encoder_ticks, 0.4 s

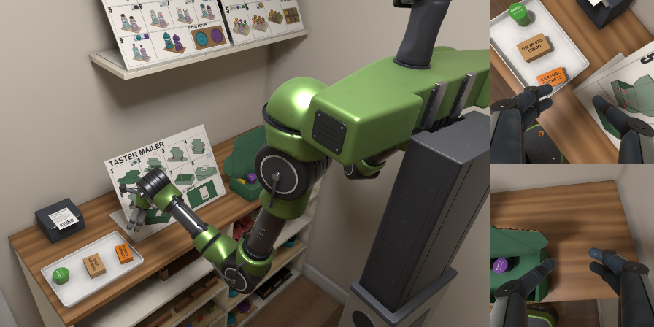R joints 27 29 77 53 -102 54, 692 -381 1013, 57 10 -82, 18 -98 0, 49, tips 0 -34 146, 12 33 147, -12 33 146. L joints 19 7 108 21 -73 120, 581 387 982, 24 31 -92, 83 -55 3, 59, tips 0 38 145, 12 -37 146, -12 -37 147. Torso joints 702. Base. Camera -342 670 1845, 65 -51 -56, -58 -81 6
2355,2382,2929,2648,884,2661,49,0,-34,146,12,33,147,-12,33,146,2270,2129,3277,2292,1213,3419,59,0,38,145,12,-37,146,-12,-37,147,702,0,0,2048

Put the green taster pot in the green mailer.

2354,2382,2929,2648,884,2662,50,0,-34,146,12,33,147,-12,33,146,2401,2207,3179,2294,1218,3416,59,0,39,145,12,-38,146,-12,-37,147,702,0,0,2048
